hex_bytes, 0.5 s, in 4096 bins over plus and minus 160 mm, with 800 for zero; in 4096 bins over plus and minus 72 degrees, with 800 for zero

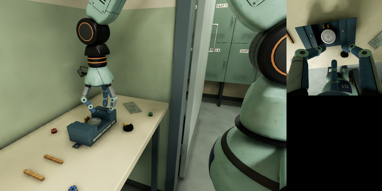R -147 256 517, 0 100 0, 87 0 49, 50, tips 0 -33 147, 28 17 147, -29 16 147. Base. Camera 356, 0 38 93, 100 1 0

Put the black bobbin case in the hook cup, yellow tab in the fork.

63CB609E47FE80AA22A1D800800800800800800800800800800800800
